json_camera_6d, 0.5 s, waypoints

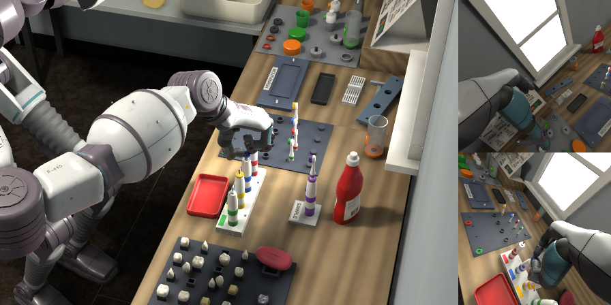R 42 6 1672, 3 74 67, 95 -23 21, 2, tips 24 40 134, 27 71 136, 9 55 84. L 255 -501 1921, 2 73 68, -83 -37 41, 119, tips 21 13 152, 30 -130 154, 6 -130 154. Camera 1269, -2 -73 -68
{"right": {"position": [0.042, 0.006, 1.672], "rotation": [-0.312, -0.628, 0.713, 0.950, -0.228, 0.215], "gripper": 0.002, "thumb": [0.024, 0.040, 0.134], "index": [0.027, 0.071, 0.136], "middle": [0.009, 0.055, 0.084]}, "left": {"position": [0.255, -0.501, 1.921], "rotation": [-0.553, 0.576, -0.602, -0.833, -0.367, 0.413], "gripper": 0.119, "thumb": [0.021, 0.013, 0.152], "index": [0.030, -0.130, 0.154], "middle": [0.006, -0.130, 0.154]}}

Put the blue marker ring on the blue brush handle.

{"right": {"position": [0.042, 0.015, 1.680], "rotation": [-0.312, -0.628, 0.713, 0.950, -0.228, 0.214], "gripper": 0.000, "thumb": [0.025, 0.044, 0.133], "index": [0.027, 0.068, 0.134], "middle": [0.009, 0.055, 0.084]}, "left": {"position": [0.255, -0.501, 1.921], "rotation": [-0.553, 0.576, -0.602, -0.833, -0.367, 0.413], "gripper": 0.119, "thumb": [0.021, 0.013, 0.152], "index": [0.030, -0.130, 0.154], "middle": [0.006, -0.130, 0.154]}}
